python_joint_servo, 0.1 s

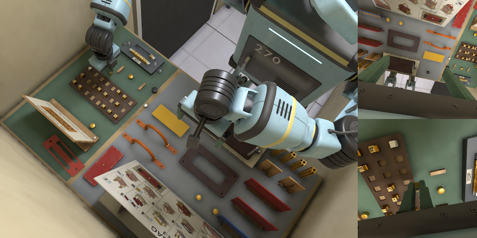R joints 69 80 -81 97 83 -71 108, 370 -514 67, -2 0 -100, -100 2 2, 10. L joints 117 -2 -81 65 -78 104 -110, 459 -61 399, 0 0 -100, 0 -100 0, 110. Torso joints 506. Base. Camera 729 6 1115, -33 -16 -93, -62 78 9
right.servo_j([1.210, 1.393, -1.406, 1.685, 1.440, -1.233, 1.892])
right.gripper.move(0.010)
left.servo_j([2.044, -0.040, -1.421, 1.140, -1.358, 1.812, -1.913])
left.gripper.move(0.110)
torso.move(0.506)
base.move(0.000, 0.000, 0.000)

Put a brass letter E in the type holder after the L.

right.servo_j([1.156, 1.501, -1.418, 1.856, 1.426, -1.195, 1.972])
right.gripper.move(0.000)
left.servo_j([2.044, -0.039, -1.421, 1.141, -1.359, 1.812, -1.912])
